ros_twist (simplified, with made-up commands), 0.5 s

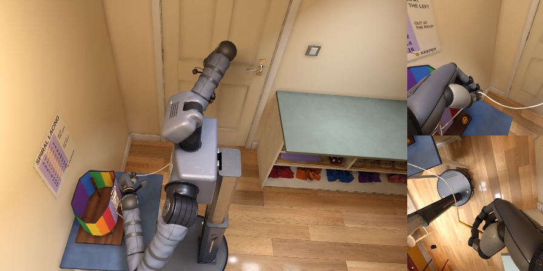R -50 -529 388, -44 81 -40, 40 -22 -89, 0, tips 18 38 106, 19 51 108, 7 44 64, -10 42 57, -22 41 52. L 312 -84 289, -26 -63 -73, -76 60 -25, 0, tips 15 -44 124, 22 -50 126, 4 -46 125, -12 -47 122, -27 -48 109. Base. Camera 46 649 1600, -4 -61 -79, -100 -3 7

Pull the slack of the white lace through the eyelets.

right_twist: {linear: {x: 0.147, y: 0.047, z: -0.118}, angular: {x: 0.14, y: -0.80, z: 0.33}}
right_gripper: {position: 0.000}
right_thumb: {thumb_x: 0.000, thumb_y: 0.000, thumb_z: 0.000}
right_index: {index_x: 0.000, index_y: 0.000, index_z: 0.000}
right_middle: {middle_x: 0.000, middle_y: 0.000, middle_z: 0.000}
right_ring: {ring_x: 0.000, ring_y: 0.000, ring_z: 0.000}
right_little: {little_x: 0.000, little_y: 0.000, little_z: 0.000}
left_twist: {linear: {x: -0.013, y: 0.050, z: 0.225}, angular: {x: -0.28, y: 0.39, z: -0.19}}
left_gripper: {position: 0.000}
left_thumb: {thumb_x: 0.000, thumb_y: 0.000, thumb_z: 0.000}
left_index: {index_x: 0.000, index_y: 0.000, index_z: 0.000}
left_middle: {middle_x: 0.000, middle_y: 0.000, middle_z: 0.000}
left_ring: {ring_x: 0.000, ring_y: 0.000, ring_z: 0.000}
left_little: {little_x: 0.000, little_y: 0.000, little_z: 0.000}
cmd_vel: {linear: {x: 0.000, y: 0.000}, angular: {z: 0.000}}
